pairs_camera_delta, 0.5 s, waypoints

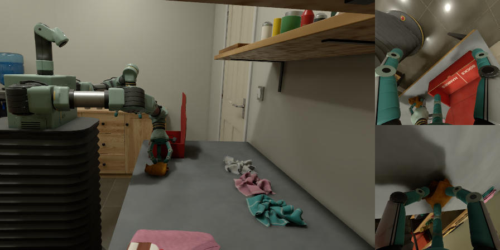R -125 166 1165, 7 93 -36, 18 -36 -91, 38, tips 0 -27 147, 23 13 147, -23 13 146. L -326 -62 1468, -4 98 20, 17 -19 97, 142, tips 0 82 147, 71 -41 147, -71 -41 147. Base. Camera 443, 4 -98 -20

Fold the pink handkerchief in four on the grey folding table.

R: position x=+2 y=-30 z=-8 rotation rx=+15.6 ry=+0.4 rz=+3.3 grip=+32 thumb thumb_x=+0 thumb_y=-16 thumb_z=+0 index index_x=+14 index_y=+8 index_z=+0 middle middle_x=-14 middle_y=+8 middle_z=+0 | L: position x=+0 y=+0 z=+0 rotation rx=+0.1 ry=+0.0 rz=+0.0
